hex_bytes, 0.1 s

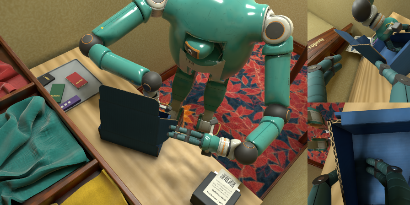R 9 889 627, 0 100 -1, -33 -1 -94, 36, tips 0 -28 145, 12 26 147, -12 25 147. L 85 726 461, -95 1 31, 16 88 45, 80, tips 0 49 146, 12 -48 147, -12 -49 147. Base. Camera 1669, 2 77 63, 100 -2 0

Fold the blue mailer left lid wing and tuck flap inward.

8008008008008008009DA80080080080080080080080080081082F84E7F47E46F15A1800800800800800800800800800800800800
